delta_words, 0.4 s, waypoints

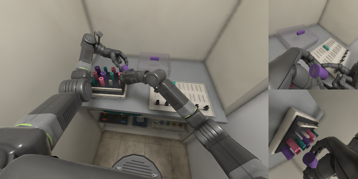R -40 459 495, -29 24 93, -85 38 -37, 36, tips 14 21 124, 24 71 125, 6 71 125, -10 42 56, -22 42 51. L -66 435 528, 54 59 -61, -65 -17 -74, 30, tips 15 -24 124, 24 -69 125, 6 -70 125, -10 -41 60, -21 -39 55. Base. Head 9 51. Camera 642, 0 78 62, 100 0 0

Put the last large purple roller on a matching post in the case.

R right 14 down 9 near 19 tipaway 0 open 14t501494500i500507500m500506500r500498504l500499503 L left 15 up 16 away 17 tipaway 0 close 14t502476493i498512497m500511496r500500497l500499497 B500500500 E499500
